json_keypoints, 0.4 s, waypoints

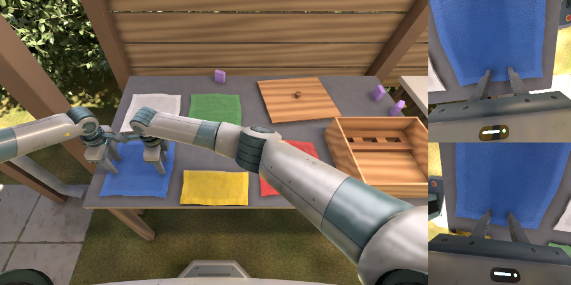R 541 205 24, 0 0 -100, 100 1 0, 45. L 542 392 24, -1 0 -100, -100 0 1, 46. Base. Head 0 54. Camera 129 4 757, 58 0 -81, 0 -100 0
{"right": {"points": [541.1, 205.0, 144.3, 507.9, 204.7, 24.4, 573.3, 205.0, 24.2]}, "left": {"points": [543.3, 391.7, 143.8, 509.4, 391.5, 24.1, 575.2, 391.6, 23.6]}, "base": [0.0, 0.0, 0.000], "head": [0.000, 0.948]}

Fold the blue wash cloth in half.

{"right": {"points": [540.8, 204.5, 138.3, 507.8, 204.2, 18.4, 573.3, 204.5, 18.2]}, "left": {"points": [542.7, 391.7, 137.9, 509.1, 391.6, 18.2, 574.8, 391.7, 17.7]}, "head": [-0.002, 0.949]}
